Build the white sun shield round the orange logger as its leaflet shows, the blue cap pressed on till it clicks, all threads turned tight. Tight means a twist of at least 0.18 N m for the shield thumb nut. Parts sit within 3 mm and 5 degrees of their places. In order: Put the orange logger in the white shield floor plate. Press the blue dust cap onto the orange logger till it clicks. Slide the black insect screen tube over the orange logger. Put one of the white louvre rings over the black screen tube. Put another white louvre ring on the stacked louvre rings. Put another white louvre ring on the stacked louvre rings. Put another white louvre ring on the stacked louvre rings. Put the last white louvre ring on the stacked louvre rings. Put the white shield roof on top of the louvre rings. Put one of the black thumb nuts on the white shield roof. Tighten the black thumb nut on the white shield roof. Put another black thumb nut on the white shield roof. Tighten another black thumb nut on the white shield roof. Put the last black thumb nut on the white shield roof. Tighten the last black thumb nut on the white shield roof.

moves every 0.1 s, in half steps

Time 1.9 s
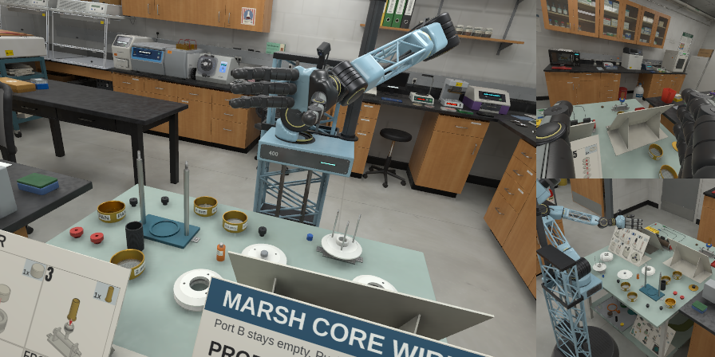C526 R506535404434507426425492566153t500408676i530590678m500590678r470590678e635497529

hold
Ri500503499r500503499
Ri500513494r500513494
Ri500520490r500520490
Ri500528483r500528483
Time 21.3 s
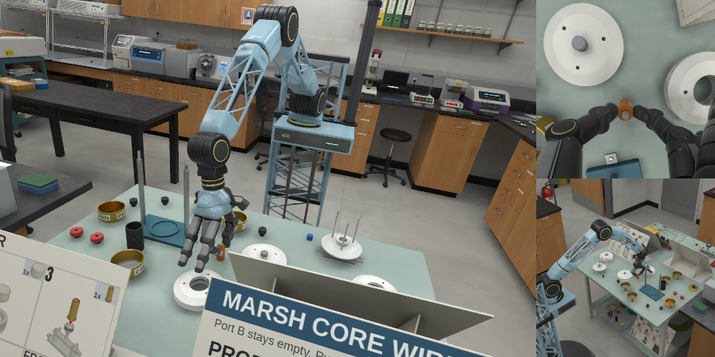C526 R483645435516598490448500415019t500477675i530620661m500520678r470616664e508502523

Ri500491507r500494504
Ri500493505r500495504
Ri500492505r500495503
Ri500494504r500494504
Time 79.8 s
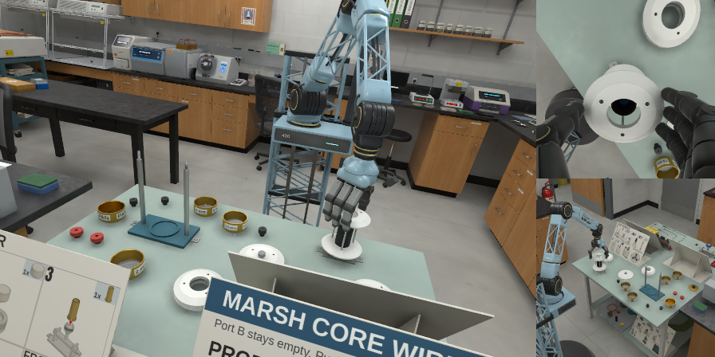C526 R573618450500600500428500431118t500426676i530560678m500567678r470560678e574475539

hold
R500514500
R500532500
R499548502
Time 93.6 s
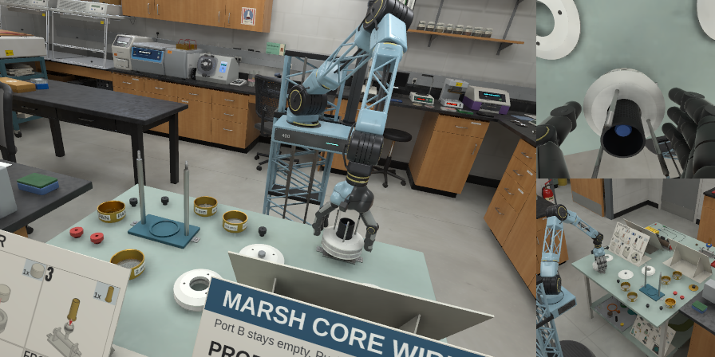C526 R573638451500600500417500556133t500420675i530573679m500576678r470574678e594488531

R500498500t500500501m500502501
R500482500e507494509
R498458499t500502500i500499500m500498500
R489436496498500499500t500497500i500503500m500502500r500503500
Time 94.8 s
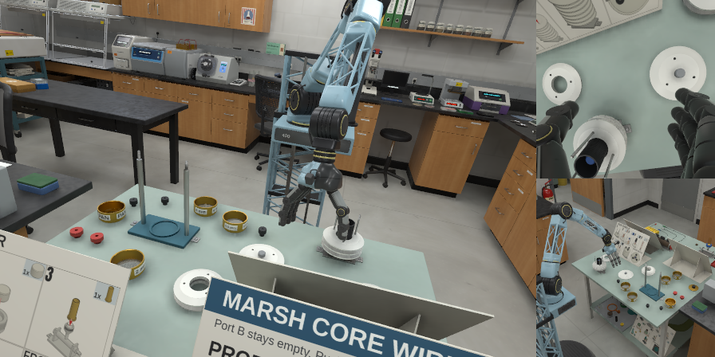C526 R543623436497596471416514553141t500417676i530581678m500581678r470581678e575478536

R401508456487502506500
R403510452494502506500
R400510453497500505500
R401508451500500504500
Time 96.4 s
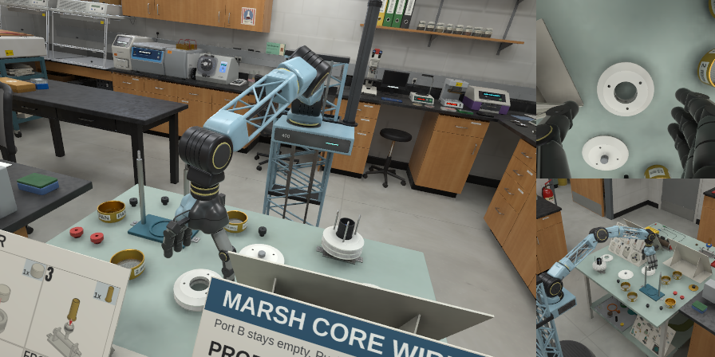C526 R474633402499600501417499555141t500417676i530581678m500581678r470581678e531533498

R493530496498500499500
hold
hold
hold
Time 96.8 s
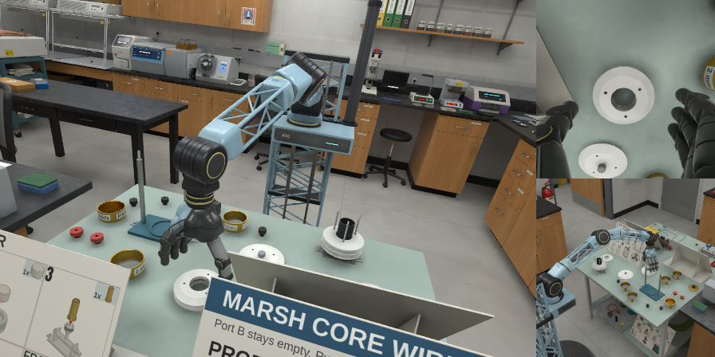C526 R473637402500600500417500555141t500417676i530581678m500581678r470581678e529535498

hold
R503514499
R503526499
R502538501
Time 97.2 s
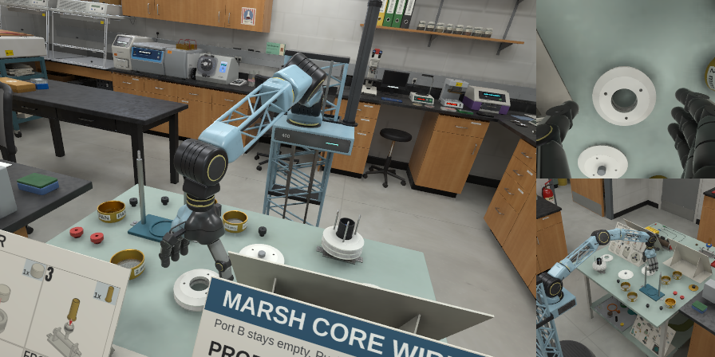C526 R473639402500600500417500555141t500417676i530581678m500581678r470581678e530536497

R502538501
R501538503
R502534501
R500526500
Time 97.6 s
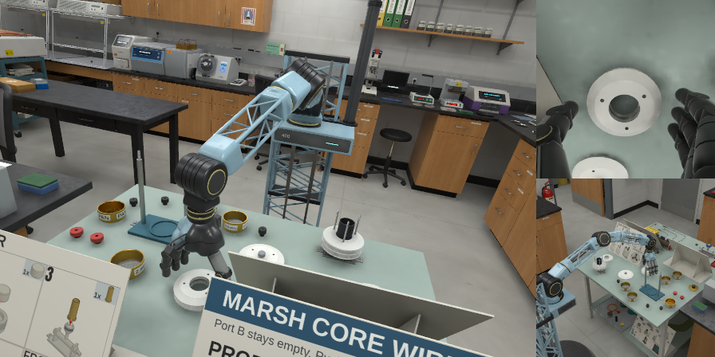C526 R474647402500600500417500555141t500417676i530581678m500581678r470581678e529540496

R500518500
R500510500
hold
R500500500
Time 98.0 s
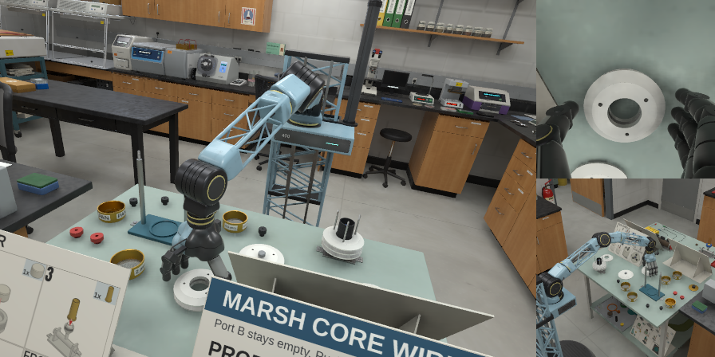C526 R474649402500600500417500555141t500417676i530581678m500581678r470581678e529541496

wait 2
Rt500504500i500497500m500497500r500497500
Rt500508500i500494500m500493500r500493500
Rt500510500i500491500m500490500r500490500
Rt500509500i500490500m500490500r500490500
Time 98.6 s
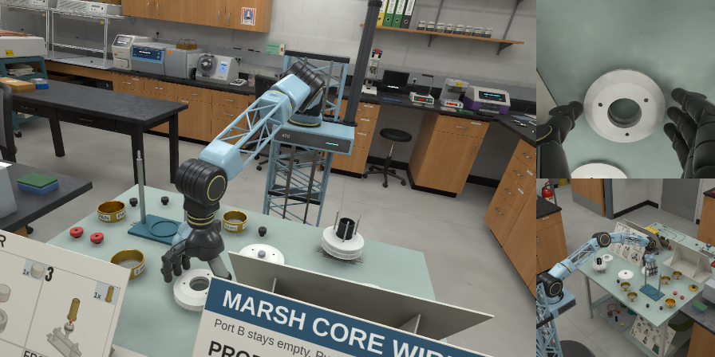C526 R474649402500600500417500555124t500425676i530574679m500573678r470573678e529541496

Rt500507500i500490500m500489500r500489500
Rt500505500i500489500m500489500r500489500
Rt500493500i500490500m500501500r500495500
Rt500500501i500501500m500499500r500501500
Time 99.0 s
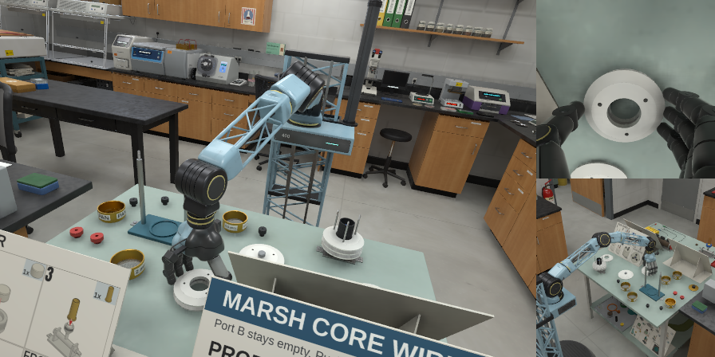C526 R474649402500600500417500555120t500425676i530561678m500568678r470563678e529541496

Rt500508502i500502501m500497501r500500501
Rt500519501i500495500m500488500r500492500
hold
Rm500486501r500492500
Rt500515500m500485501r500492500
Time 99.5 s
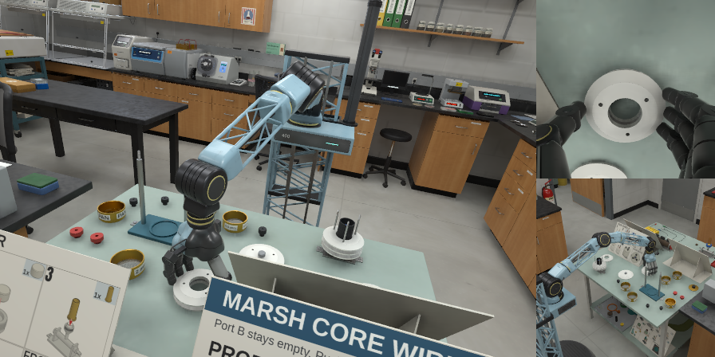C526 R474649402500600500417500555115t500429677i530561679m500567678r470562678e529541496

hold
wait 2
R500476500
R502452501500498500500
R512428507496490502500
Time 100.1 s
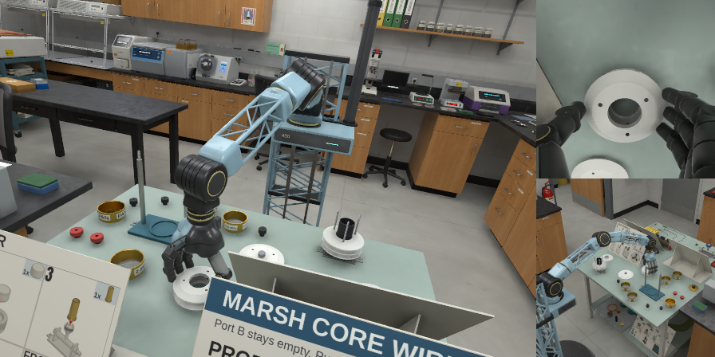C526 R474645402500600500417500555115t500429676i530560678m500567678r470561678e529539497

R523422516494480503500e539416521
R539430525488476505500e556394531
R548444533484478507500e571390537
R560458540482478508500e575388546
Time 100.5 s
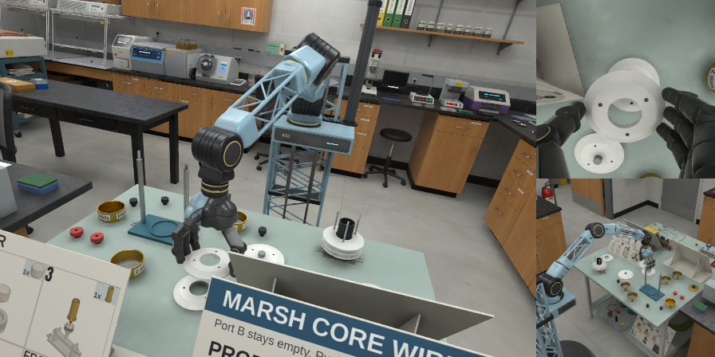C526 R480632406497600492409501542115t500429676i530560678m500567678r470561678e540519503

R567466544480476511500e566388557
R571472549477476512500e554390566
R576476552477476512500
R582474555480474511500
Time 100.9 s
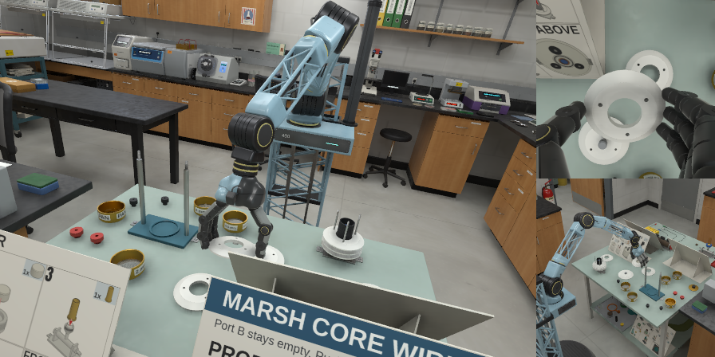C526 R494626415493596474403500526115t500429676i530560678m500567678r470561678e551496516

R588474556484472511500
R589472557492470509500
R590474555499470509500
R590474555503472506500
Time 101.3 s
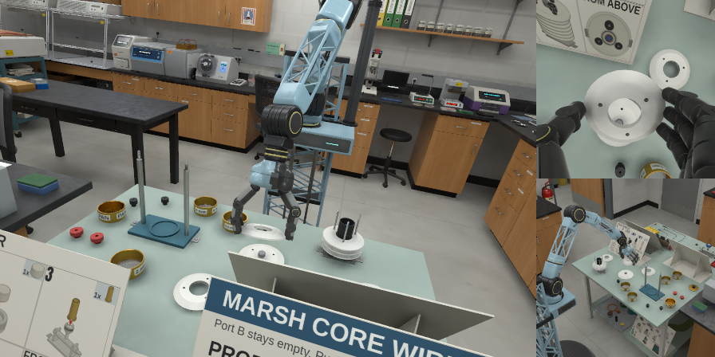C526 R512620427492593465400494506115t500429676i530560678m500567678r470561678e556481530

R590474555506472506500
R590472555509470505500
R589472554512470503500
R586472551518470501500
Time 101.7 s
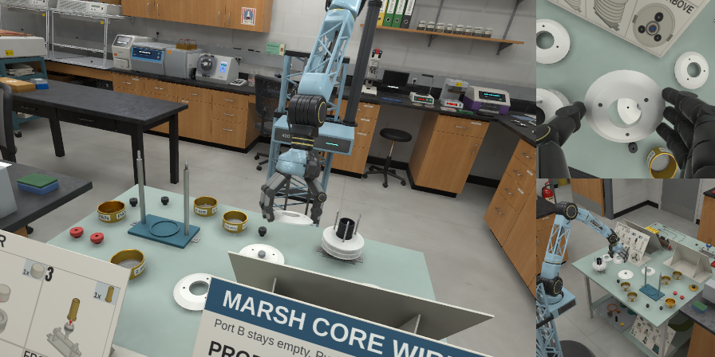C526 R531615438495595468402490485115t500429676i530560678m500567678r470561678e563472541

R583474549524472503500
R580476545528474503500
R579478544530474501500
R576476545531474499500
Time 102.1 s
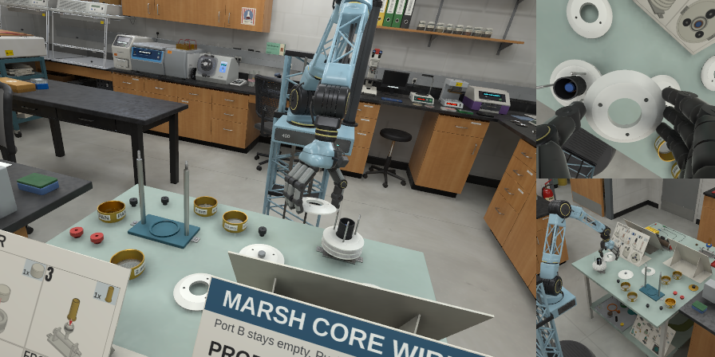C526 R547610448498599483407492465115t500429676i530560678m500567678r470561678e570469547

R578474546528472500500
R579482544523474500500
R570496539516476500500
R550514529510482499500
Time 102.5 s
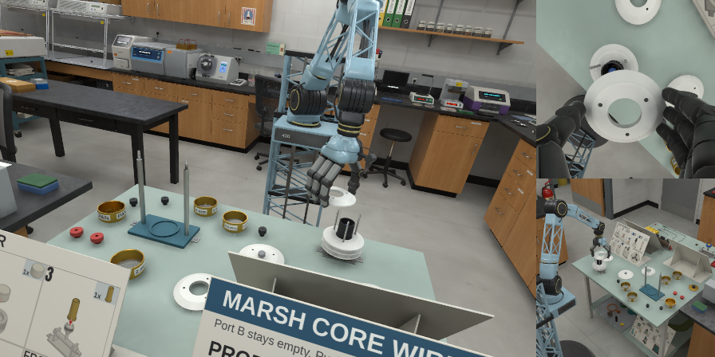C526 R563607458499600498415498447115t500429676i530560678m500567678r470561678e575467551

R528528516505490499500
R509530508503496499500
hold
hold
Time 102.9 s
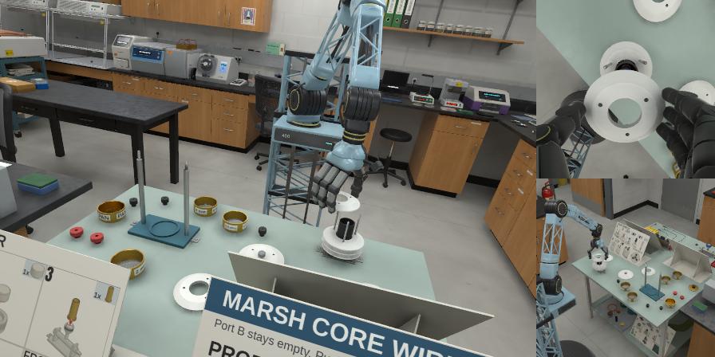C526 R566612460500600500418500443115t500429676i530560678m500567678r470561678e576469549

hold
hold
R507502488
R515502479
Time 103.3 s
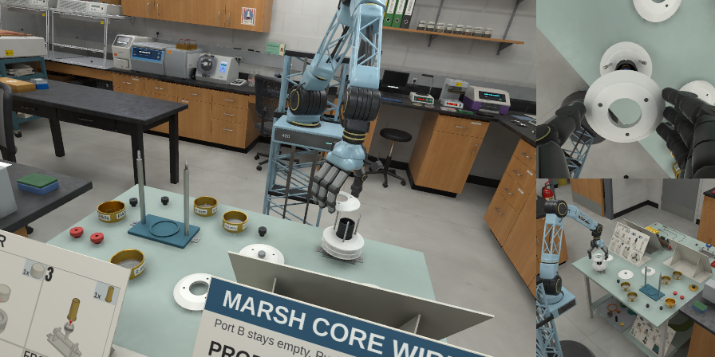C526 R567612460500600500418500443115t500429676i530560678m500567678r470561678e576469549

R521502468
R523502465
R522508467
R520514470
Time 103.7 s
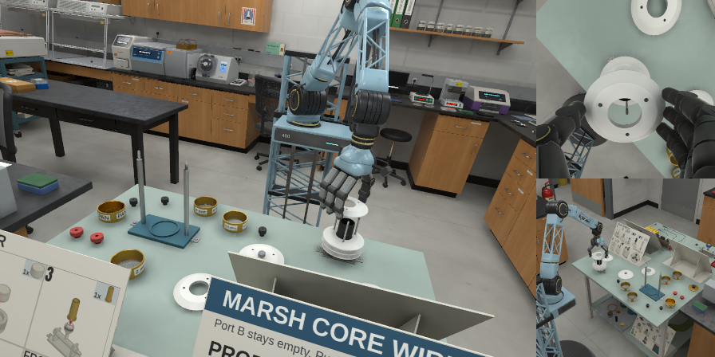C526 R571612453500600500418500443115t500429676i530560678m500567678r470561678e578472544

R513520482
R506522490
R501522498
R498520499
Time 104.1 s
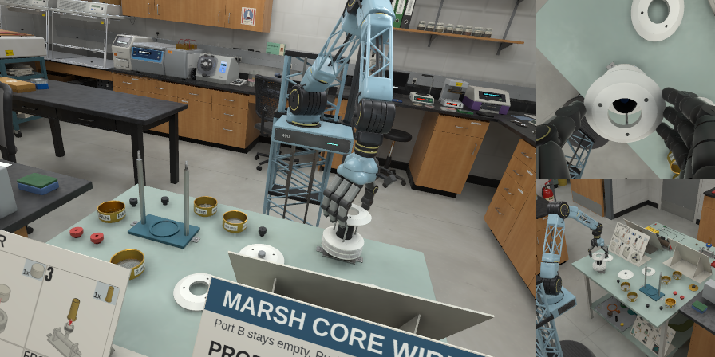C526 R573617450500600500418500443115t500429676i530560678m500567678r470561678e580475540

hold
hold
hold
hold
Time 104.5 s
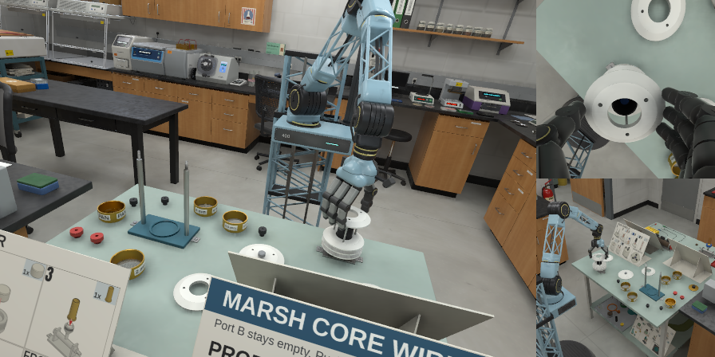C526 R573618450500600500418500443115t500429676i530560678m500567678r470561678e580476540

R500500500
R500508500
R500522500
R500538500
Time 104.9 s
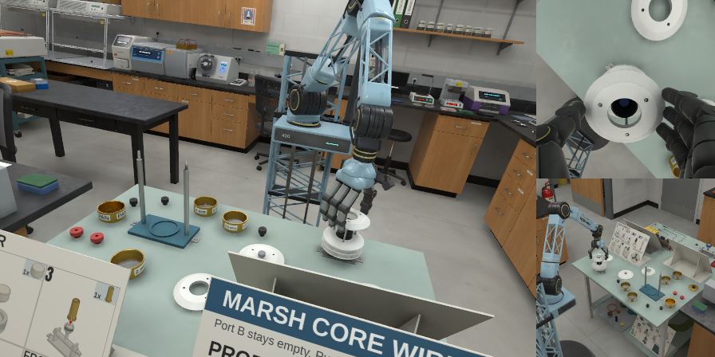C526 R573621450500600500418500443115t500429676i530560678m500567678r470561678e580477539

R500548500
R500550500
R500546500
R500538500
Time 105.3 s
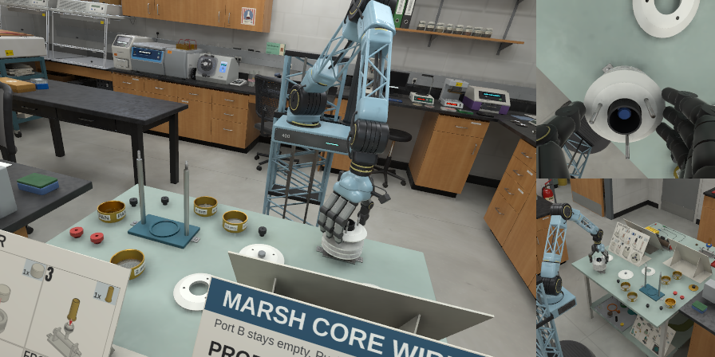C526 R573631450500600500418500443115t500429676i530560678m500567678r470561678e581481534

R499530502
R497518501
R498510499
R500502500
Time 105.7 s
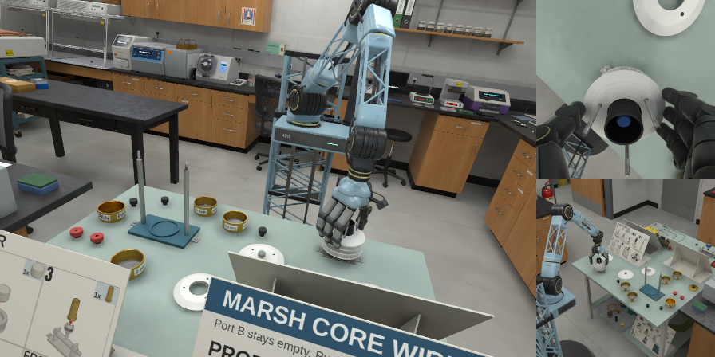C526 R573634450500600500418500443115t500428676i530560678m500567678r470561678e581483532

Rt500517501m500487500r500494500
hold
R500500500500502500500t500512501i500497500m500490500r500495500
Rt500504501i500499500m500497501r500498500
Rt500499500i500501500m500500501r500501500
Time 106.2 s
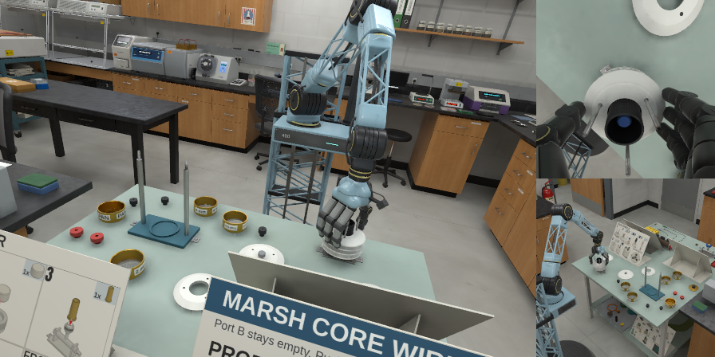C526 R573634450500600500417500444118t500427676i530561678m500568678r470562678e581483532

Rm500501500
Rt500499500i500501500r500501500
Rt500499500i500501500m500501500r500501500
Rt500497500i500503500m500503500r500503500
Rt500495500i500509500m500506501r500509500
Rt500494500i500513500m500508500r500512500
Rt500494500i500513500m500508500r500512500
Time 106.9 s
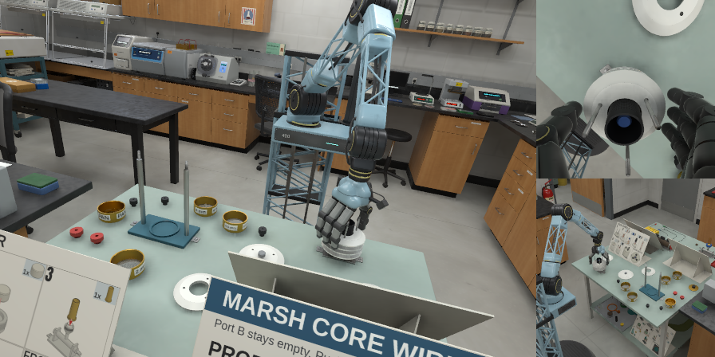C526 R573634450500600500417500444131t500421676i530572679m500576678r470572678e581483532

Rt500497500m500504500
Rm500501500
R500490500t500501500
R500472500
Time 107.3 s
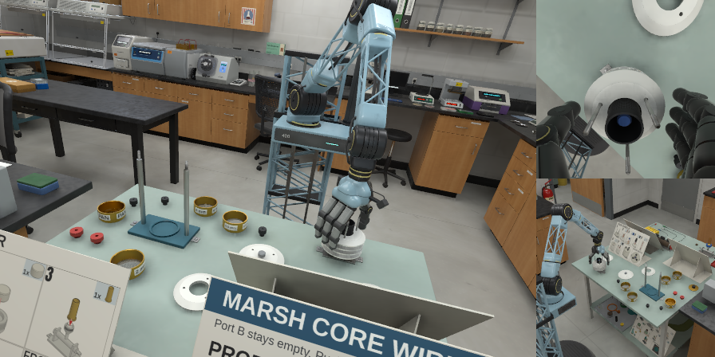C526 R573633450500600500417500444135t500420676i530577679m500578678r470577678e581483532

R500450500e505478526
R500436500
R500428500
R500426500
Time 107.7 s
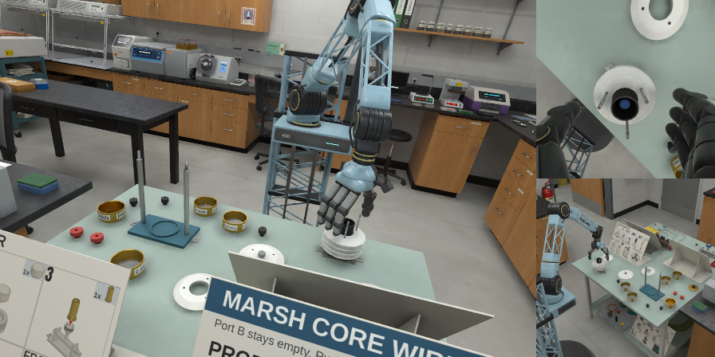C526 R573620450500600499417499444135t500420676i530577679m500578678r470577678e581477538

R498428499
R502438501
R500458500
R500480500
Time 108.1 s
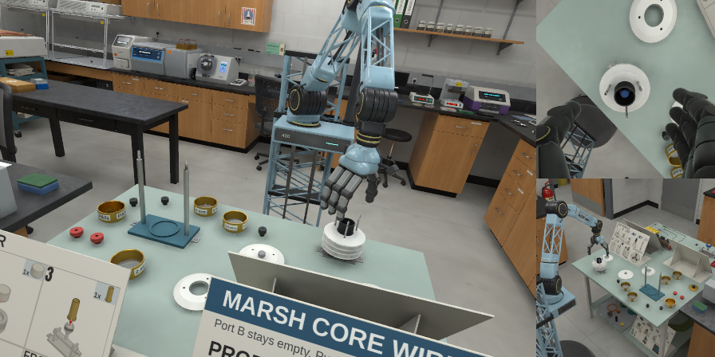C526 R573609450500600499417499444135t500420676i530577679m500578678r470577678e580473544

hold
R500500500
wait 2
Rt500498501i500508498m500502501r500508499
Rt500494501i500521494m500506501r500524493
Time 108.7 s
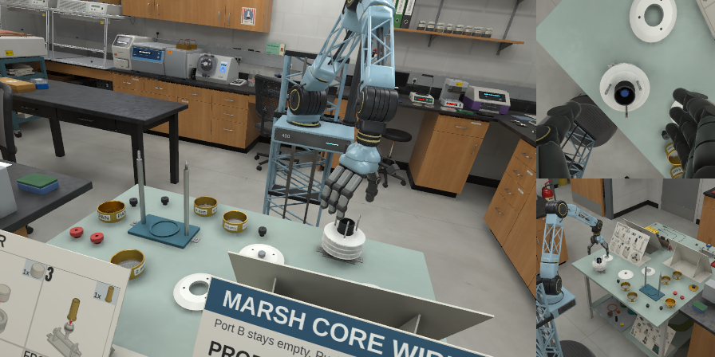C526 R573609450500600500417500444136t500420676i530579678m500579678r470579678e580472545

Rt500490501i500536486m500510501r500532489
Rt500490500i500536483m500509500r500535482
Rt500494500i500526485m500506499r500525484
Rt500497499i500513490
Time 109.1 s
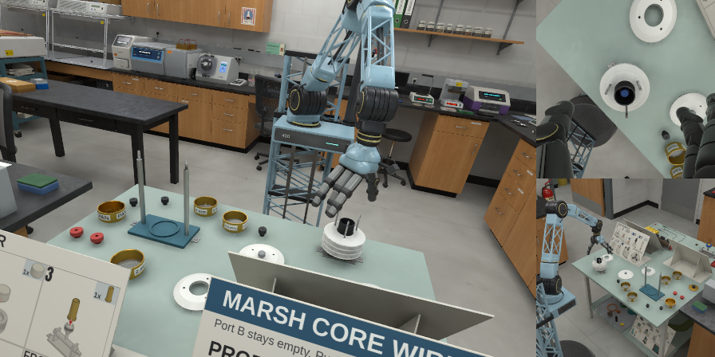C526 R573609450500600500417500444153t500409676i530620661m500590678r470618662e580472545

Rr500507495
Rt500499500r500502499
R500496500t500499500i500504496r500501500
R497476498500498500500
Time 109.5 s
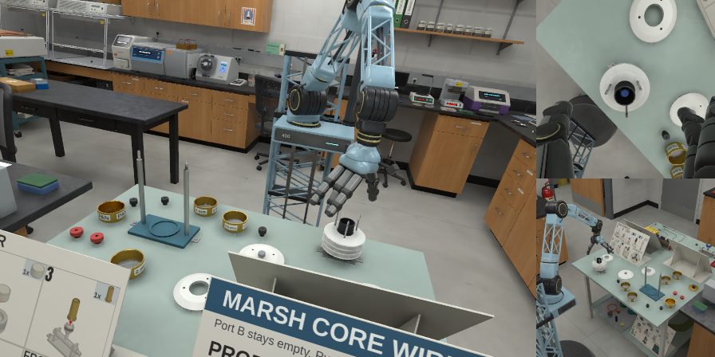C526 R573609450500600500417500444153t500407676i530622660m500591678r470625657e580472545

R489458496497496501500t500502500i500503497m500497500
R460460486493492500500t500506500m500494500
R431480476487490499500t500509500m500491500
R408506467478486501500t500510500m500491500
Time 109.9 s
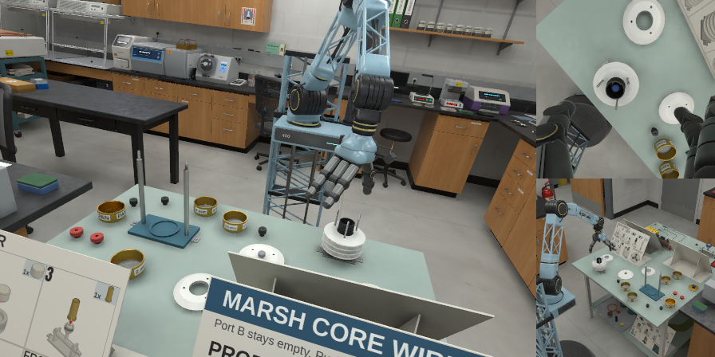C526 R566602447500600495420497440148t500413676i530621661m500584678r470623658e575470547

R402524466470486503500t500510500m500490500
R402534466466484506500t500509500m500490500
R402538466467486509500t500507500m500489500
R400540465473486510500t500506499m500489500
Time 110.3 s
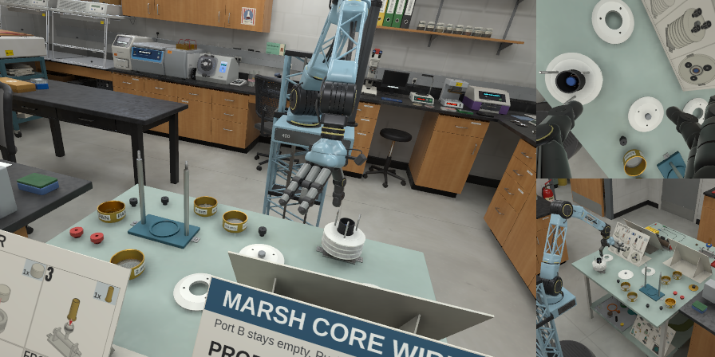C526 R546608439498597475427481434124t500424677i530621661m500571678r470623658e565469546

R403538464480486511500t500506499m500489500
R400538460489486510500t500507499m500489500
R400538460496486511500t500508500m500489500
R399538459498486511500t500508500m500489500
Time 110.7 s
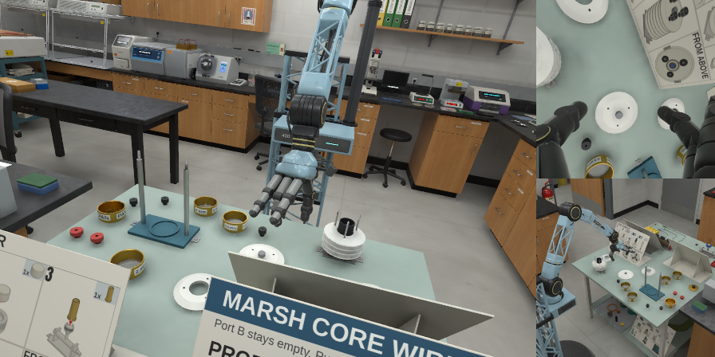C526 R526616431494594467436471429103t500431676i530621661m500558678r470623658e554474538

R402538461502486508500t500509500m500488499
R400538460510488506500t500509500m500488494
R401538458519488504500t500509500m500488489
R404538458525486501500t500509500m500489485
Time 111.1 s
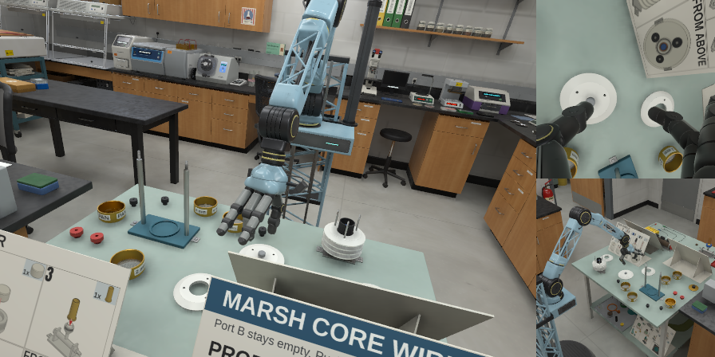C526 R506624423493596473445473421078t500441676i530621661m500542672r470623658e543485527

R406536459530486497500t500509500m500496493
R408534460531486495500t500509498m500496493
R413534463526488495500t500510493
R423538469521488496500t500511488
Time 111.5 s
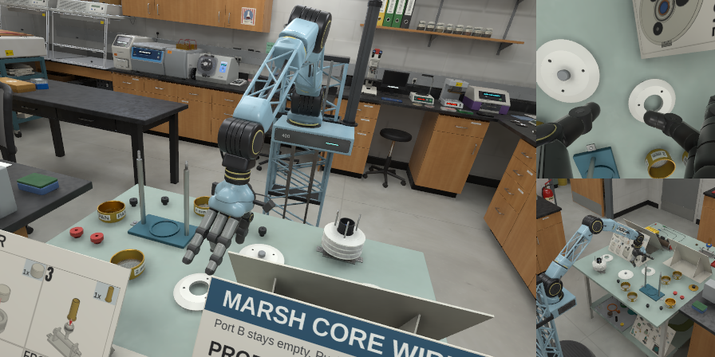C526 R488631415497600493453493412059t500452674i530621661m500534661r470623658e530505513

R436546474514490496500t500511484
R460548481508492498500t500508493m500498499r500501499
R478546490503496499500t500503502i500502498m500493498r500499501
R495530497t500498501i500504496m500501500r500501498
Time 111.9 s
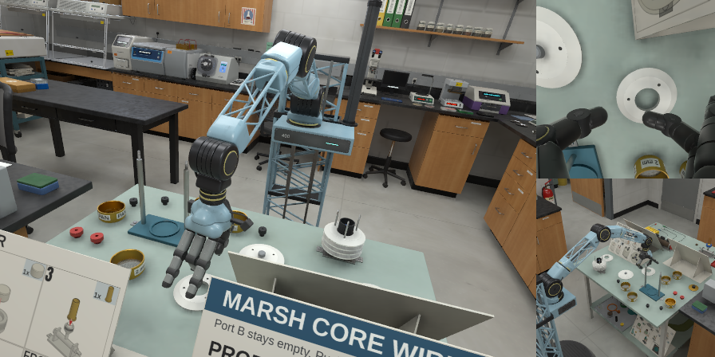C526 R478640411500600501458501409045t500463662i530620661m500532660r470623659e522520506

R497514501t500501496m500502501
Rt500501495i500503497m500504501r500503497
Ri500503497r500503497
Rt500500499i500503497r500503497
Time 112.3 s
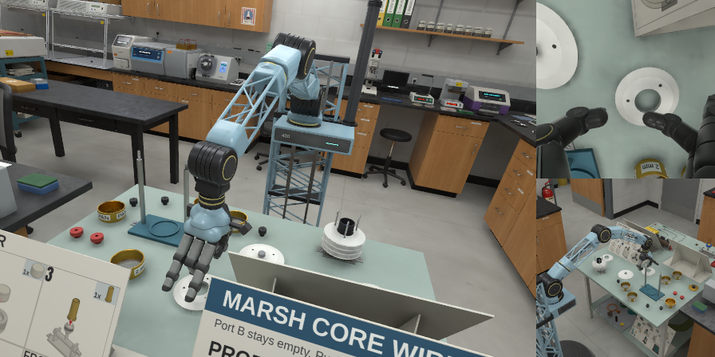C526 R478642411500600500458500409047t500464659i530618663m500534660r470620661e521521505

R501502498500498500500i500503497r500503497
R501514498i500503497r500503497
R501528498i500503497r500503497
R500540500
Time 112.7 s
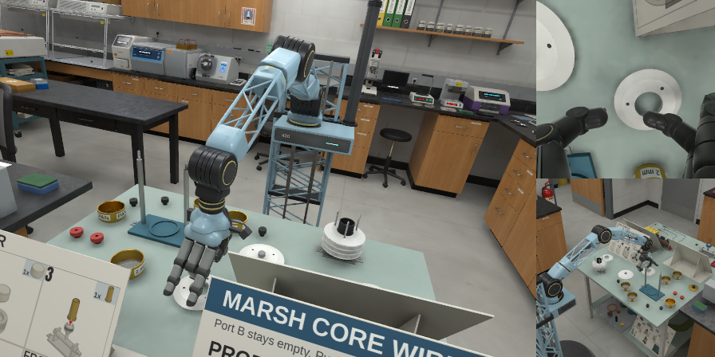C526 R478646411500600500459500409047t500464658i530616665m500534660r470618663e521523505

R500542500i500505496r500503497
R500540500i500506495r500503497
R500536500
R500528500i500505496r500505496e504514493
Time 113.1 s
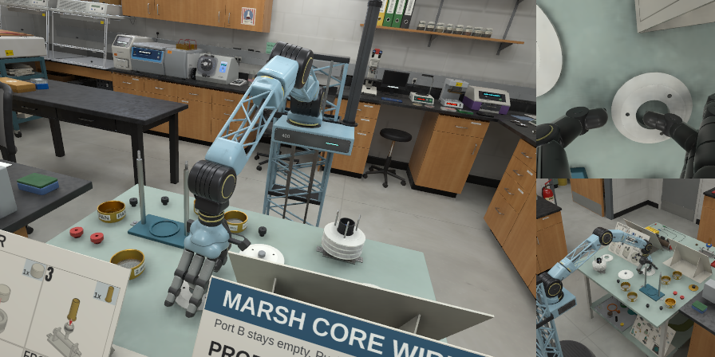C526 R478654411500600500458500409047t500464658i530618663m500534660r470615665e520527503

R499520502i500505496r500506495e506510494
R500512500i500505496
Ri500503497r500505496
Rr500505496
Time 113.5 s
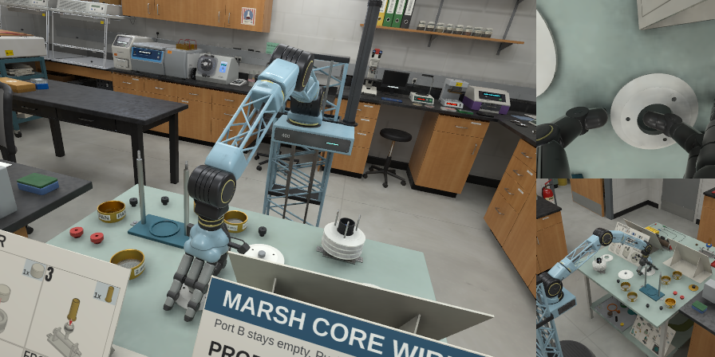C526 R478656411500600500458500409047t500464658i530623659m500534660r470619662e521529502

Ri500502498r500505496
Rt500499500r500503497
Rt500503500m500496500
Rt500504500m500495500
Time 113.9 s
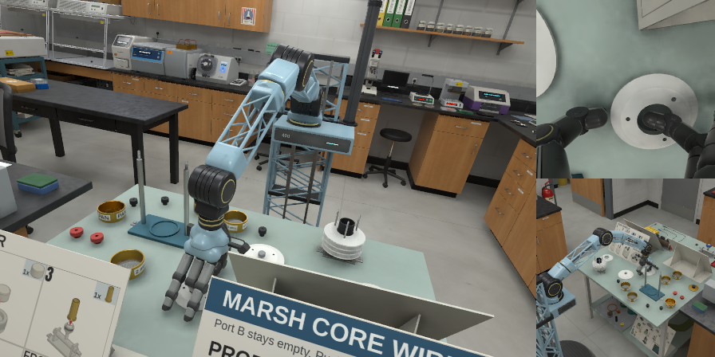C526 R478656411500600500459500409045t500465658i530625657m500532660r470624658e521529502

Rm500495500
Rt500503500m500495500
Rt500506500m500495500
Rm500495500
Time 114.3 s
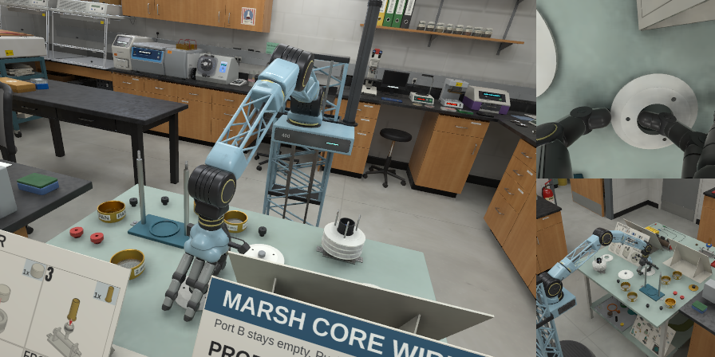C526 R478656411500600500458500409035t500468658i530625657m500527660r470624657e521529502

Rm500495500
Rt500499499m500499499
Rt500500498i500498502m500496498r500498502
Rt500502498i500493506m500494497r500493506
hold
